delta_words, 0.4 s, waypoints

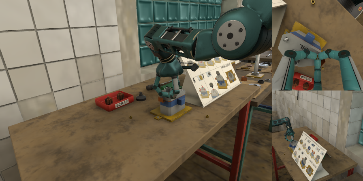R 112 258 608, -1 100 0, -71 -1 -71, 5, tips 0 -11 135, 9 5 135, -9 5 135. Base. Camera 346, -3 34 94, 100 8 0

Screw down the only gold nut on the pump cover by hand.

R left 1 up 1 away 1 cw 55 tipright 1 close 5t500505497i492495494m507496494 B500500500
